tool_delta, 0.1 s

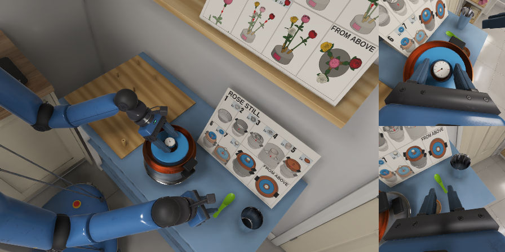R 124 864 260, 62 72 30, 43 0 -90, 30. L -15 840 483, 65 72 -25, -36 0 -93, 60. Base. Camera 1050, 5 83 55, 100 -6 0

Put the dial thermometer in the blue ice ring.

R500500500 L500500500 B500500500
